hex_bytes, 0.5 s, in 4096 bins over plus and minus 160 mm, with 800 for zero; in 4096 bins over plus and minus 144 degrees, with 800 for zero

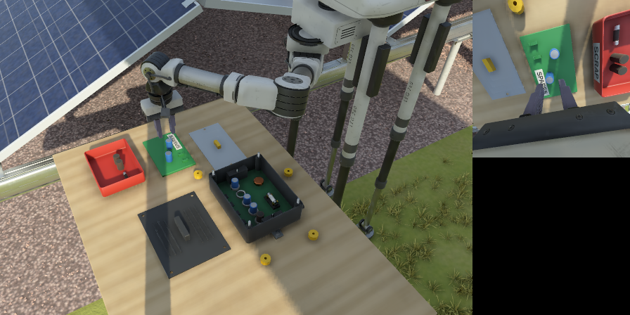R -215 837 959, -1 100 -1, -87 -1 -49, 30. Base. Camera 914, 0 70 71, 100 0 0

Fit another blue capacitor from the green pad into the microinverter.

7FF7DE819800800800B9E800800800
